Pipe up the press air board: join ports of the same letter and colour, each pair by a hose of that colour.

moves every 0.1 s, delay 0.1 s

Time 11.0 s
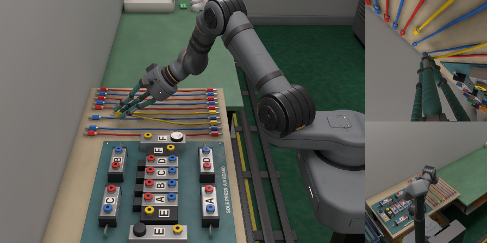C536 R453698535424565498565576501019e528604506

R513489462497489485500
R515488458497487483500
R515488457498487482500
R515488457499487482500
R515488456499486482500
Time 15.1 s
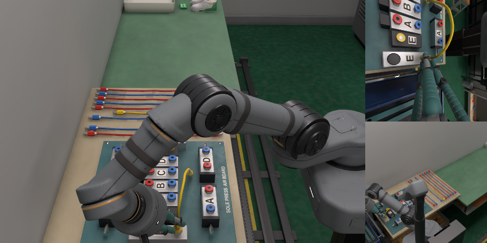C536 R496693415541578548549437560019e510604404

R501503499
hold
hold
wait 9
R500506500499500499500
R500510500
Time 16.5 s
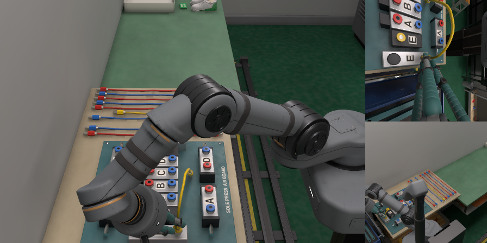C536 R496693415541578548549437560019e510604404

R500512500
R500513499498500501500
R500513499497500501500
hold
hold
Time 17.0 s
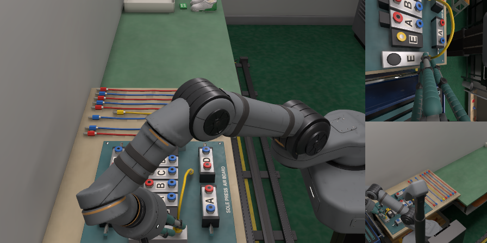C536 R496695415541578548549437560019e509606404

R500506499499500500500
R500503499
R500500499500500500500
R500498499
hold
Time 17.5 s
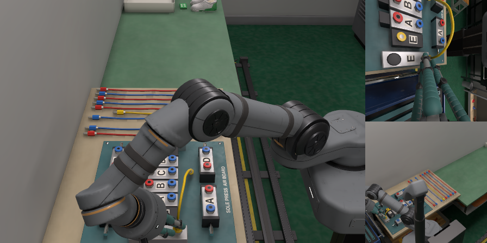C536 R496695415541577548549436560019e509606404

hold
hold
hold
hold
hold
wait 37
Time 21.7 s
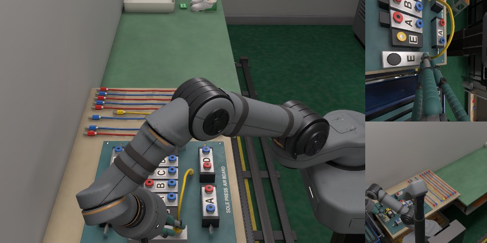C536 R496695415541578548549437560019e509606404

hold
hold
hold
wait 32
R501498499501500499513
hold
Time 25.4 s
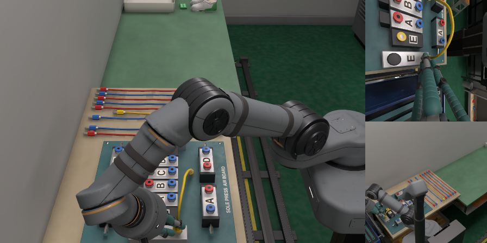C536 R496695415541577548549437560019e509606404

hold
hold
R498498500499502501500
R495492496498507502500
R491484493497513503500
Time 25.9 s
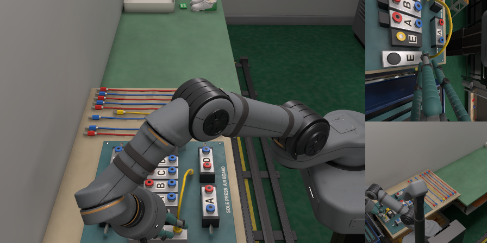C536 R496693414543578546552438558032e509605405

R487478492497520506500
R486475496496525508500
R490480509496527508500
R495485524497527508500
R498489533498527509500
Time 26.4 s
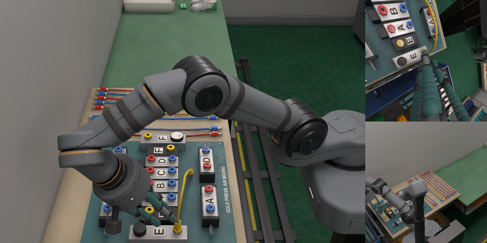C536 R490682417546587520581450531032e509597419

R499491535499527509500
R500492536500527509500
R500492536501527509497
R500491536503526509500
R501492536504526508500
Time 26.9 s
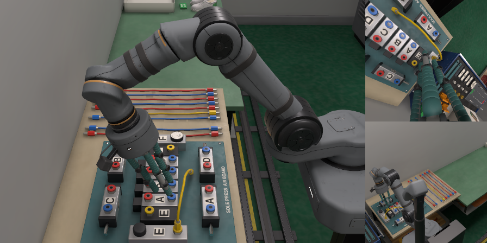C536 R490678434536593501593464490030e516586435

R503494536504526508500
R505496536505526508500
R508498536506526507500
R511500535506526506500
R513503535507526506500
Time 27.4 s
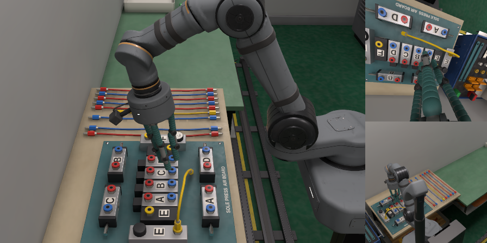C536 R493676454520598495580481443029e528577447

R515506535508525505500
R517507535509525504500
R517509533509526503500
R515515528509526502500
R511521521508525500500
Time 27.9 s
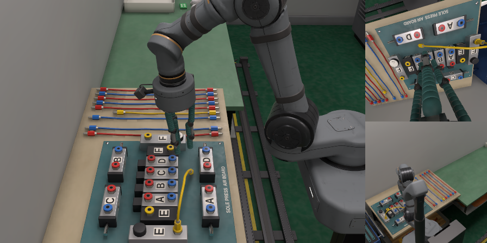C536 R503681474511599503539498408029e538573452

R507527511506524499500
R504529504505522499500
R503526501504518499500
R502519500503513500500
R501509500
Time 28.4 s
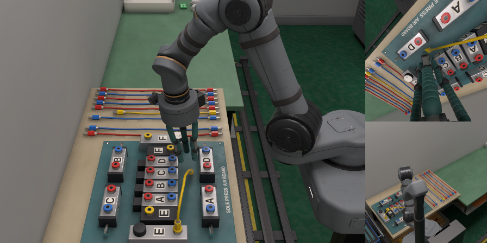C536 R505694477514599506505505400029e532577454

R500502500500502500500
R500500500500500500500
hold
hold
R502505499
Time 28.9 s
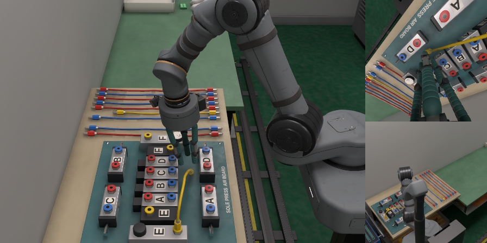C536 R505695477514599506502506400029e530578454

R504510497500499500500
R504513496
R504513495
R503511496
R502509497500500500471
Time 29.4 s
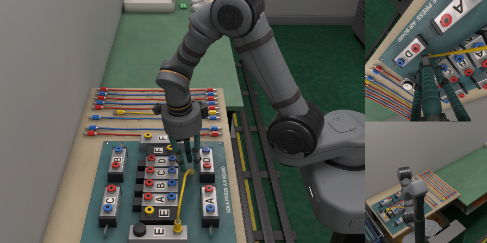C536 R507701475514599507503506400028e528580454

R501509499
hold
R498509501
R496509503
hold
